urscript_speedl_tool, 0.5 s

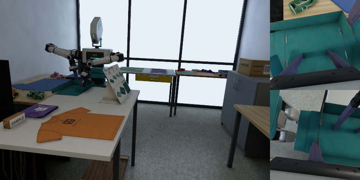R -599 438 2050, 24 97 -3, -12 0 -99, 0. L -516 462 1885, -35 94 4, 13 0 99, 110. Base. Camera 480, 1 24 97, 100 -4 0

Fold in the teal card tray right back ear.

speedl(in_tool([-0.012, 0.077, 0.000, -0.01, 0.00, 0.00]), a=5) # right
rq_move(255) # right
speedl(in_tool([0.000, 0.000, 0.000, 0.00, 0.00, 0.00]), a=5) # left
rq_move(35) # left
set_base([0.000, 0.000, 0.000])
